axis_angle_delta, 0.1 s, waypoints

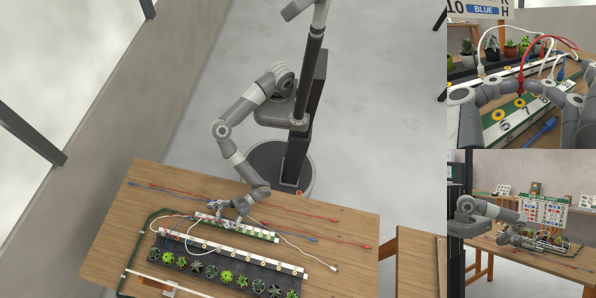R 242 663 85, 66 75 -6, 75 -66 0, 5, tips 0 -16 158, 30 100 174, 0 12 160, -30 108 170. Base. Camera -3 1033 1547, 19 -47 -86, -97 -23 -9

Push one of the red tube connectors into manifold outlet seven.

position: 0.2 0.0 -0.6; rotation: -0.97 0.24 0.06 0.3; gripper: 0.0; thumb: 0.0 1.6 -1.0; index: 0.0 -0.2 0.2; middle: 0.0 -2.6 -1.8; ring: 0.0 -0.9 0.4
base: 0.1 0.0 0.0
